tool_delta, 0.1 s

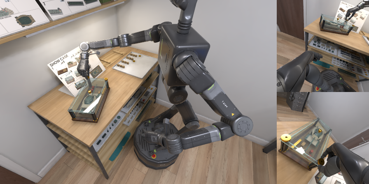R -396 675 859, -2 100 -4, -9 -4 -100, 11, tips 14 28 124, 16 63 125, 7 45 69, -10 41 62, -22 41 55. L 90 750 438, 14 66 74, 98 -21 1, 96, tips 15 12 123, 21 -106 124, 4 -106 125, -13 -107 122, -28 -104 102. Base. Camera 804, 0 70 71, 100 -1 0

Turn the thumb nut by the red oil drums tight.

R500500500500500500501t501498500i499502500m500500499r500500500l500500500 L500500500 B500500500
